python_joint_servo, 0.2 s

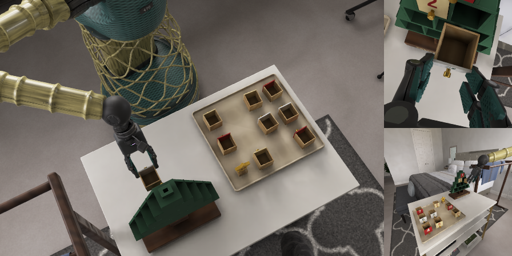R joints 146 59 35 119 -93 -61 64, 714 -377 232, 43 -7 -90, -19 -98 -1, 53. Torso joints 537. Base. Camera 1206 -472 1491, -36 21 -91, 62 78 -6
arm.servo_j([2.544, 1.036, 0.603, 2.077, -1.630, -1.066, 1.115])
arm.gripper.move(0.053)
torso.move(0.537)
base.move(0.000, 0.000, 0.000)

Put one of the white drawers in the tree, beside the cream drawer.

arm.servo_j([2.533, 1.033, 0.606, 2.045, -1.622, -1.066, 1.087])
arm.gripper.move(0.048)
